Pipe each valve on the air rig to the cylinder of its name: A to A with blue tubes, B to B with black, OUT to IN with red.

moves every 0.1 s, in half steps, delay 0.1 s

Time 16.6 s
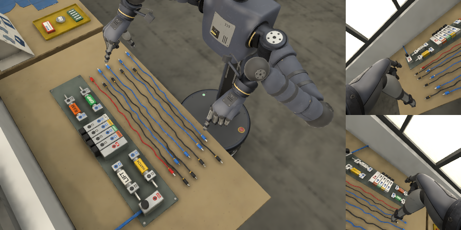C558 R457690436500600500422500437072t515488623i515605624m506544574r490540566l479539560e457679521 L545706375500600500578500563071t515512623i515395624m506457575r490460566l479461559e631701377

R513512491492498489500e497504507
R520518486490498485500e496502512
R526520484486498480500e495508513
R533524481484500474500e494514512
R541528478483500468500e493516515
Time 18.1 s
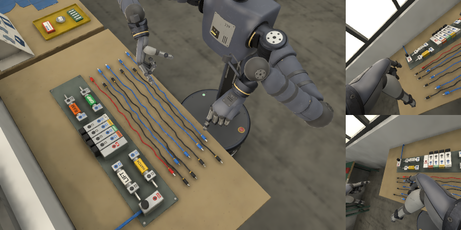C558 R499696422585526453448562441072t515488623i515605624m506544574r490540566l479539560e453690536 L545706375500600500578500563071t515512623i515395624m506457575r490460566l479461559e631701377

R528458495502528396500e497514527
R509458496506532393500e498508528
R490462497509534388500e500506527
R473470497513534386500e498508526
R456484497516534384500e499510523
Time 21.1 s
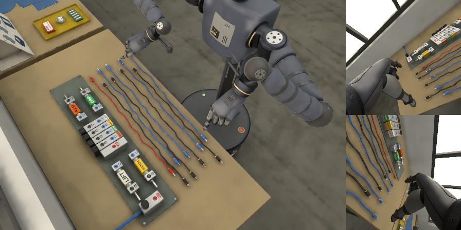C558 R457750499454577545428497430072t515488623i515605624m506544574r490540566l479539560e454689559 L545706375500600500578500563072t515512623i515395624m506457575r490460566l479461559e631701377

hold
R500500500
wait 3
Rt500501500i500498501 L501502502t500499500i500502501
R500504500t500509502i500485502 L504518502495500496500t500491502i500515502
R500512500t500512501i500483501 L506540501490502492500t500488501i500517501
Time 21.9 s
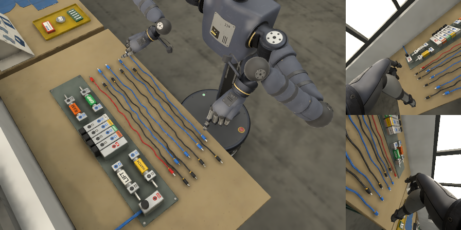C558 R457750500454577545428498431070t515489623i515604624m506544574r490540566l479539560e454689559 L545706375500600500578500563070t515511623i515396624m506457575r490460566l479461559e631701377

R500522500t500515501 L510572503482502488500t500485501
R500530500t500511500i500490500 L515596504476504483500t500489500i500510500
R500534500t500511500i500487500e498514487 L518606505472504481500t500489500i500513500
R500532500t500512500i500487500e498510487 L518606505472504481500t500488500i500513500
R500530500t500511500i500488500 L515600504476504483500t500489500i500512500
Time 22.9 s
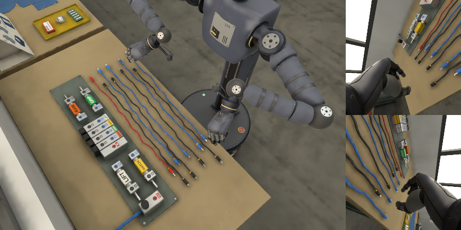C558 R457764500454577545428498431016t515523625i515565625m506544574r490540566l479539560e453696555 L553752375526588460581502558016t515477625i515435625m506457574r490460566l479461559e636713381

R500516500t501516495i503480494m500500498r500501498l500500498 L510558503486502490500t501484495i503520494m500500498r500499498l500500498
R500516500t500503499i500497499m500499500r500501500l501500500 L508552501487502492500t500497500i500501500m500499500r500499500l500501500e491518501
R500514500500502500500t501517495i502488495m500500498r500500498l500500499 L507544500488502494500t501485496i502511496m500500498r500500499l500500499
R500512500t499495502i498511503m500500501r500500501l500500501 L506538501490502492500t499505502i498490503m500500501r500500501l500500501
R500508500t500502500i500499500m500501500r499500500 L506530501493500493500t500504502
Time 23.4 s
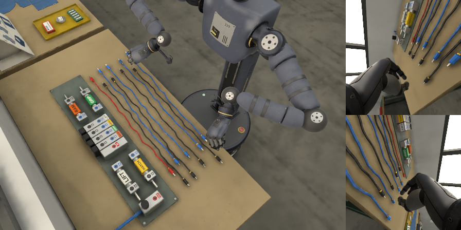C558 R457769500455576546427498431000t516538621i517552622m506543573r490540565l479539559e452698553 L556765375532580449583502556000t516463622i517447623m506456573r490460565l479461559e634718381

R500506500t499493503i498510503m500500501r500500501 L504524502495500496500
L503516500496500498500t500502501
R501502502 L503510500
hold
hold
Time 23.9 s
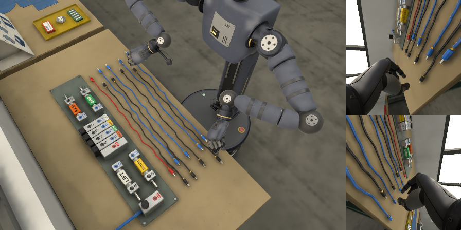C558 R457770500455576546427498431006t515531624i515562625m506544574r490540566l478539559e452699553 L557770375535577446583502556006t515469625i515438625m506456574r490460566l479461559e633721382

R500500500
hold
R500502500501500502500 L500502500499500498500
R500512500506500505500 L498512501494500495500
R502524499510500510500 L498524501487500492500
R502540499516500516500e498528438 L498540501479500488500
R504550499521502519500e502540420 L498550501477500484500
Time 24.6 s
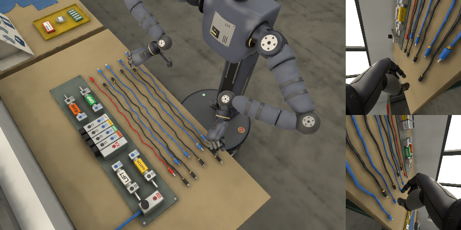C558 R457773500451572550427498431007t515531624i515562625m506544574r490540566l478539559e452703545 L557773375538571441583502556006t515469625i515438625m506456574r490460566l479461559e629726382

R504552499519502516500 L500552503481500487500
R504548499510500510500 L500548503487500492500
R503540500503500505500 L500540503
R501530502 L501530502
R500520500 L502520499
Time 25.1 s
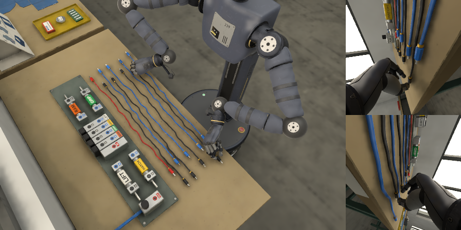C558 R458785500445560558427498432007t515531624i515562625m506544574r490540566l478539559e454712535 L557785375543560433583502556006t515469625i515438625m506456574r490460566l479461559e624734384

R500512500 L500512500
R500506500 L500506500
hold
hold
Rt501504500i500498500 Lt501495500i500504500
Rt501505500i500497500 Lt501494500i501505500
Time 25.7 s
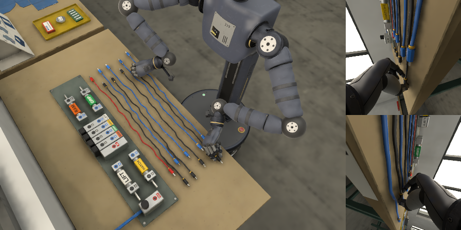C558 R458788500445560557427498432006t514531624i515562625m506544574r490540566l478539559e454713535 L557787375543560433583502556006t514469624i515438625m506456574r490460566l479461559e624735384

Rt501505500 Lt501494500i501506500
Rt501505500i500496500 Li501507500
Rt501502500i500499500 Lt501494498i501507498m500500499r500500499
Rt502507498i501493498m500500499r500500499l501500499 Lt502488496i502513495m500500497r500500497l500500498
Rt502513495i502488495m500500497r500500497l501500497 Lt502483493i503517492l501500497
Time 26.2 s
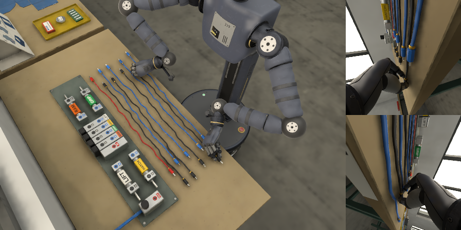C558 R458788500445560557427498432002t514535625i515561626m506544574r490540566l478539559e454713535 L557787375543560433583503555001t514465625i515441627m506456574r490460566l479461559e624735384

Rt503516494i503485494 Lt502484494i503517493m500500497r500500497
Rm500500497r500500497 Lt502484494i503518493m500500497r500500497l501499497
R500496500i502485495m500500497r500500497l500500498 L500496500t502484495m500500497r500500497
R501492502t502514495i502485495m500500497l500500498 L500492500m500500497r500500497l500500498
R500492500t501512496i502487496m500500497r500500497l500501498 L500490500t502486496i503515495m500500497r500500497l500500498
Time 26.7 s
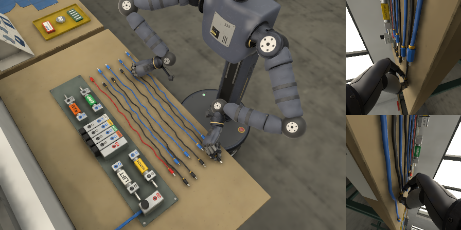C558 R458787500445560557427498432000t515537624i516560625m506544570r490540561l479539556e454713535 L557787375543560433583502556000t514464624i516442626m506456569r490460561l479460555e624734384

Rt501507498i501492498m500500497r500500497l501501498 Lt502490497i502510497m500500497l500500498
R500498500t501506498i501493498m500500497l500501498 Lt501492498i501508498m500500497r500499498l500499498
Rm500500497r499501498l500501498 Lm500500497
R500496500t501508497i501491497 L500496500t501490497i501511497m500499498l500499499
R500480500496500498500t501513496i502488496m500501498 L500480500504500502500t502485495i502514495r499499499
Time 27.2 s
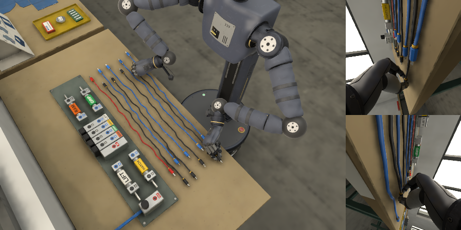C558 R458786500445560557427498432001t514536624i516559625m507544565r490541558l479541553e454712535 L557786375543560433583502556001t514465625i516441626m507456565r490459558l479459552e624734384

R498462501493500493500i502487496r500501499l500501499e493466525 L500462500509500506500i502515495m500499499l500499499
R496446505490504482500e491448550 L495446506519496506500e508464484
R495440506488508472500t502513496m500500499r500501499e493442573 L488440514529492506500t502485495m500500499r500499499
R490444507487510468500e499444582 L481442518535490505500t503483494i503516494
R489450505489512466500 L478450521536490502500t502485495i502515495r500499499
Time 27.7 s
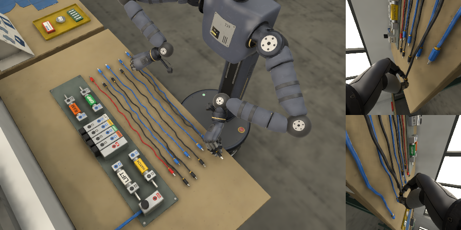C558 R457775501457572554425503435001t514536624i516559625m507545563r490542557l478542552e452700550 L555775377542573446581497558001t514464625i516442626m507455563r490458557l478458551e625727381

R489454505490512465500r500501499 L476456522536488502500
R491458504490512465500 L476460522537488501500
R490460507490512465500 L476460522536488499500
R490462507492512464500 L476460522536488499500
R489462505492512464500 L476462524534488500500
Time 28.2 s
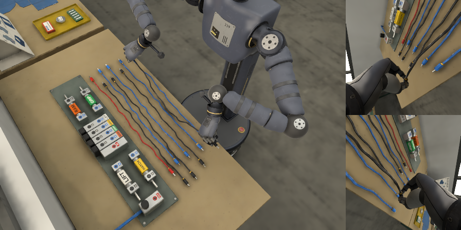C558 R456764502488586550422522442001t514536624i516559625m507545563r490543556l478542551e456693567 L549764384546586477575477562001t514464625i516442626m507455563r490457556l478458551e618724379

R488464504491512467500 L475464523536488502500e471484491
R485464503490512468500 L470464524536488502500e469470487
R481464501489512466500 L465464523536488502500e472462485
R477464499487514468500 L458466524535486505500e468462489
R475466496485516469500 L451466525535484507500e469464490
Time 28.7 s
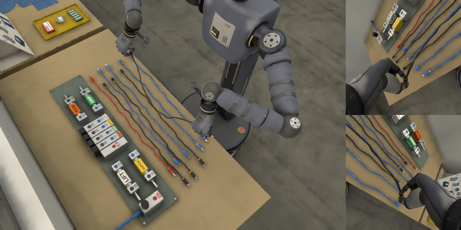C558 R453754502520589541426541447001t514536624i516559625m507545563r490543556l478542551e459691577 L541754392545589510568458560001t514464625i516442626m507455563r490457556l478458551e609717376

R470468492484518470500 L441466524531482510500e461472493
R464468486482518474500 L432468526529480514500e459488497
R455468481479520478500 L421470526526480516500
R451472476476522480500 L412472525524478517500
R446476472475522486500 L404476524518476519500
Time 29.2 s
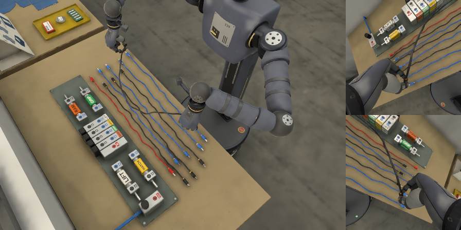C558 R444745498547586520429551452001t514536624i516559626m507545563r490543556l478542551e460691578 L522746400531586541563450559001t514464625i516442626m507455563r490457556l478458551e597715375

R444482469476522490500 L400480524515476521500
R441484465477522494500e493496483 L397484521511476522500t503484494i503517493
R441488461477524499500 L397488517506474523500t503481493i504519492
R438490458478524501500 L398490511503474522500t503478491i504522490
R436494454477522502500t502514495i503485494 L397492507502476523500t503475490i504524489
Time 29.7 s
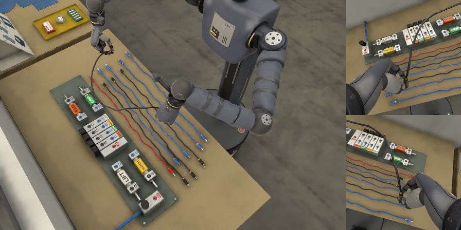C558 R429741487554584491422546457001t514536624i516559626m507545563r490543556l478542551e458691574 L494741406504584554558454567000t515464624i518442626m507455563r490457556l478458551e579717380

R431500451477522506500t501513496i502487495 L394498499499476523500t504473488i502527486e443500523
R430504446479522508500t502516495i503484494 L395504490496476522500t506471487i502529485
R427510441481522511500t502519493i503482492 L399508481492476523500
R423516436483520514500t503522491i504479491 L399512471489476522500t508470486
R423522432485520518500t503524490i504476489e486514442 L404516460485478520500
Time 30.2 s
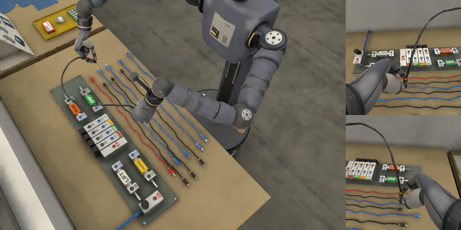C558 R410742472545582465412533465000t514537624i517559625m507545563r490543556l478542551e454694563 L465741403476583550551467580000t512463624i517443626m507455563r490457556l478458551e564718387

R424526431485518520500t504527488i503474487e486512434 L411522453483478517500
R427532431486518522500t506527488i501473486e488514430 L416526447480478517500
R427536431489516522500t508527488 L420532446478480518500
R428544433488518525500t509527488 L422538448478480518500t509471487
R435554438488518525500 L429552452478480518500
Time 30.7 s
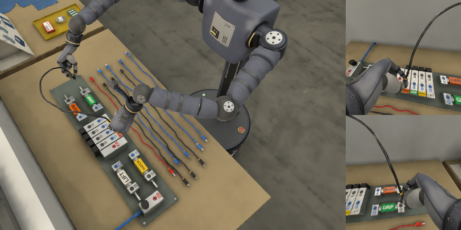C558 R389750454524583450404514477000t511537624i516558625m507545563r490543556l478542551e452700544 L441748390455584531538487591000t513463624i517442626m507455563r490457556l478458551e551718397

R456570458487516524500 L451566466478480518500
R477578477488514521500 L476576483483484517500e488534525
R494564492492510516500 L494564495488490514500
R505540497494504509500 L502542499491494509500t505473489i504526488
R504520499496502505500t506521492i503480492l500500499 L503520500495496503500t504481493i502518493m500500499r500499499l500500499
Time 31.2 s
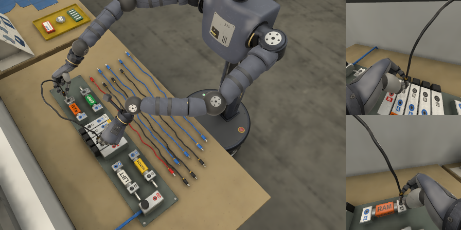C558 R380766445503580440401495488000t513537624i516558625m507545563r490543556l478542551e453709537 L431764383441580512526505596000t516464624i517443626m507455563r490457556l478458551e547725404

Rt505513496i501488496m500500499r500501499 L503506500t503485495i501513495
Ri502489496
hold
Rt502513495 Ll500500501
hold
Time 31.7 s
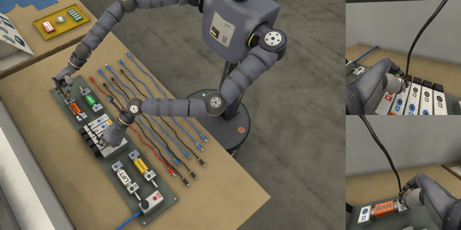C558 R380768445502580439401494488001t516536625i516559625m507545562r490543555l478542550e453709537 L431765384441580510525506597001t517464625i516442626m507455562r490456555l478458550e547726404

hold
hold
R501504502t501514495i502487495m500500501r500500501 L500504497t501484495i503516495l501500500
R502510503t501515495i502486495 L504510495i503516494
R502516503 L503516498t501483494i503517494
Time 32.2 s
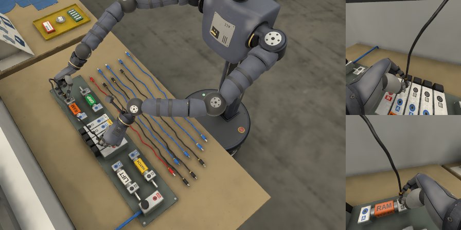C558 R380769446502580439401494489001t516536624i516559625m507545562r490543556l478542550e453710537 L431766383441580510525506597001t517464625i516442626m507455562r490456555l478458551e547726404

R501516502e501500494 L502516499m500500501
R501514502 L501514502
R501510502 L501512502
R503508500 Lt501482493i503519492
Lt501479492i504522491
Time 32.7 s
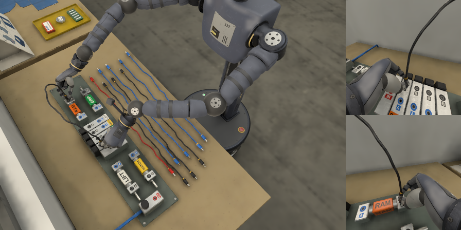C558 R381772446502579439401493488000t516536624i516559625m507545563r490543556l478542550e453711536 L432769383440580510525506597000t517464625i516442626m507455563r490456555l478458551e548728405

Lt501476490i505525489
Lt501472488i505528487
Rt501518493i503482493 Lt501469486i506530485
R500504500502502499500t501524490i504477489 L500508500500496500500t503463481i508536479
R502506499502512499500t501522491i504478490 L500510503500488500500t503463480i508537478
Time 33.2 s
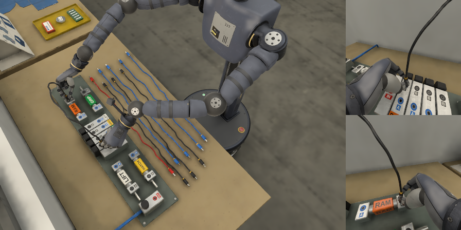C558 R381772446502580439401494489000t516537624i516559625m507545563r490543556l478542550e453710536 L432769383440580510525506597000t517463624i516442626m507455563r490456555l478458551e547728405

R503508498501518502500t502525490i504475489 L500512507499482498500t503463480
R503508498500518503500t503529487i502472486 L500514507499482498500
R500510497500518503500t505532484i503469483 L499518506499482498500
R500518497501516502500t507535481i506466480 L496522505499484498500
R500524497501516502500t507536481 L496526505497486500500
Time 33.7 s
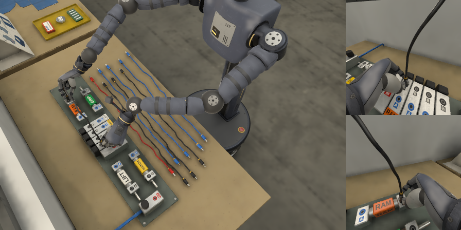C558 R382773446492580440400492503000t514537624i516558625m507545563r490543556l478542550e454713536 L432770384439579500510508599000t517462624i516442626m507455563r490456555l478458551e544728410

R502528499501514504500 L498534504496486498500
R500536497501514504500 L498542504496486498500e478500528
R498540497501510502500 L495546503498488497500t501465481i508538477e481498525
R498542497503508500500 L494540499499492496500t503464480e485500520
L497538500e493504515
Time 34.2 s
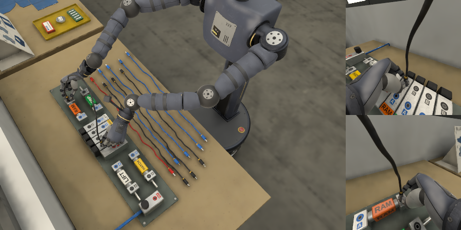C558 R382775446482578441402488514000t517538623i516559625m507545563r490543556l478542550e455717535 L432772385438578490499512599000t518461624i516441626m507455563r490456555l478458551e540727415

hold
hold
hold
R496522498503500493500 L495524496507498495500
R496510498503500490500 L497512495509498496500
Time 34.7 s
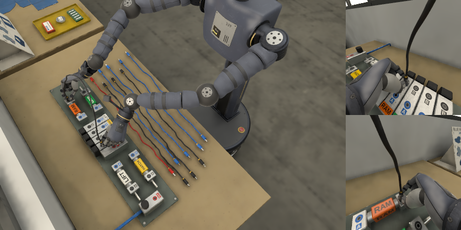C558 R382775446480578441402487516000t517539623i516560625m507545563r490543556l478542550e455717535 L432772385439578489499513599000t519460623i516440626m507455563r490456555l478458551e540727415

R494500499502500489500 L498500494510500498500e503488483
R494490499500500490500e496478501 L498492494509500499500
R497490500 L499492496
L500492497
hold
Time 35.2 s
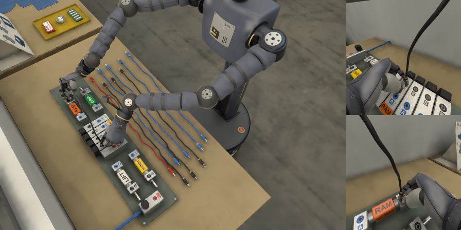C558 R381775446486580442401494516000t515538624i516559625m507545563r490543556l478542550e454714535 L432771384440580494498506600000t517461624i516440626m507455563r490456555l478458551e541725412

hold
hold
hold
L500494497500500500500t505464480i508538478
Rt506536480i507466481
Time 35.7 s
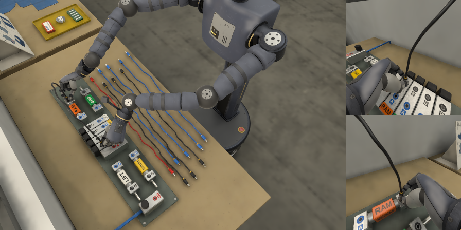C558 R381775446486580442401494516000t515538624i516559625m507545563r490543556l478542550e454714535 L432771384440580494498506600000t516461624i516441626m507455563r490456555l478458551e540725412

hold
hold
hold
R498494501t506533483i507468483 L500496497t505467483i507535482
R498498501t503516494i503485494 L500500497t502484494i503517494
Rt500499500i500501500 Lt500501500i500499500
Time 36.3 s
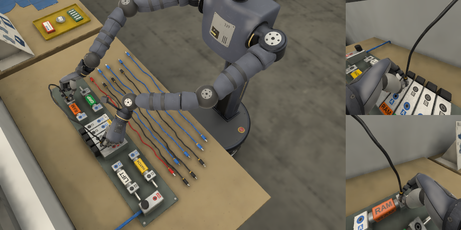C558 R381775446486580442401494515000t515538624i516559625m507545563r490543556l478542550e454714535 L432771384440580494498506600000t517462624i516441626m507455563r490456555l478458551e540725412

Rt500498500i500502500 Lt500501500i500498500
R498500501t500498500i499503500 Lt500502500i500497500
R500498503 L502500499t500502500i499496500
R504486509 L510486500t500502499
R508468519t500500499i500499500 L521466502t500502499i499499500
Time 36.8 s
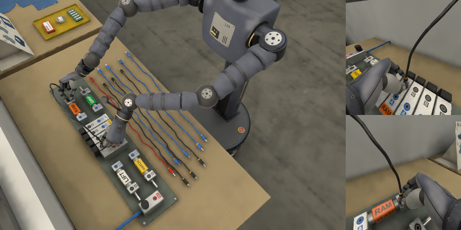C558 R381774446486580441401494516005t515534624i515563625m507545563r490543556l478542550e454713536 L432771384440580494498506600005t516466624i515437626m507455563r490456555l478458551e541725411

R521446534506496501500i500498500 L542444504499504496500t500502500i500501500m500500502r500501502l500501501
R536430548512492504500t500497500i500499500m500498503r500498503l501498503 L567434509495508489500t499502500m500502504r500501504l500502504
R554434555519490506500m500497505r500499503l500499503e497448576 L589442508490512482500m500503505r500502507l501503504
R566448556525486507500i500501500m500499507r500498506l501498505e502452572 L600456510488516476500t499501500m500501506r500501504l501501505
R572462557529484506500l500499503e507458569 L606466511488518472500e567474436
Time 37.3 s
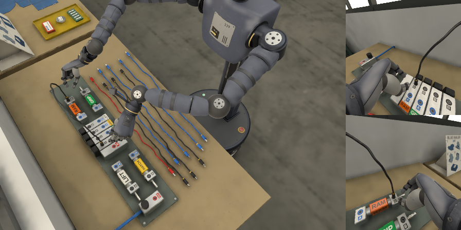C558 R390759457486585449401489510005t515532624i515562625m507542566r490542559l478541553e453702554 L448757386447585493505511599006t516468624i515436626m507458567r490458561l478461555e556722394

R575470557532484507500m500500503l501498503 L606474511486518470500m500500504r500500502l500500503e566472444
R572474554532482507500m499500502r500500502l501499503 L602480509485518469500m500500502
R569482549533482509500m499500502r500500502 L599488506485520469500m500500502r500500502l500500502
R563490544535482507500m500500502r500500502 L593496500487520468500m499500502r500500502
R556496539535482507500m500500502r500500502l500500502 L587502495487520468500m499500502l501500501
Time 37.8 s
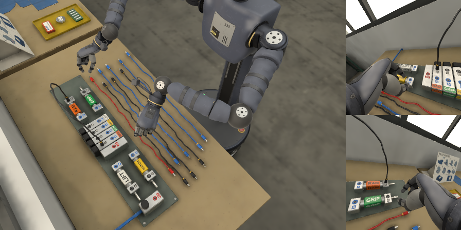C558 R408753472484595472402481491006t515532624i515563625m506543571r490541564l479539558e455696567 L476752388469594489526520595007t515469624i515437626m507457572r490458564l478461559e572716382

R551504535532482507500 L582506491485520469500m500499502e550474474
R549510531532482507500m500501502r500499501 L578510489485520469500m500499501r500501501
R544514531533484509500e502488506 L574514487485518469500
R541516527533484509500 L572518484485518469500r500501501
R539520524533484509500 L571522482485518469500
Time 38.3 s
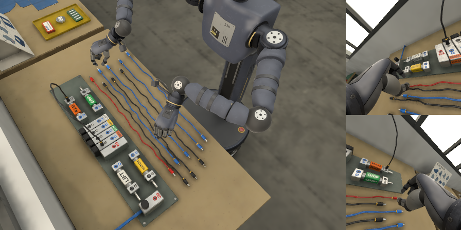C558 R421754482479598498407480470007t515532624i515563625m506543574r490540566l479539560e456693570 L498754385493597479547522585007t515469624i515437626m506457574r490459565l479461559e585711377

R535522522532482507500 L568524482485520469500
R534526520530482508500 L564526480486520470500
R532528521531484510500 L563526478485518472500
R532530521533484509500 L563528478485518472500
R532530521532484507500e494498477 L563530478486518470500e538488495
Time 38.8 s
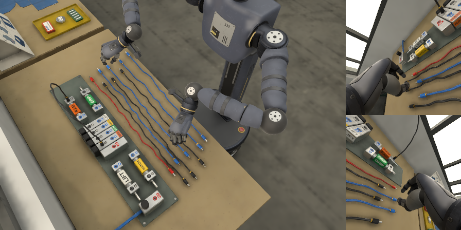C558 R430761489470593522415484450007t515532624i515563625m506543574r490540566l479539560e455694567 L516761379515592464567517572007t515469624i515437626m506457574r490460566l479461559e598709374

R532530521532484507500 L563530478486518470500
R531528520531484510500 L563530478486518470500
R531528520530484508500 L559528480486518473500
R529526516526486506500 L553526482487516475500
R519518513519490506500 L538518488492512481500
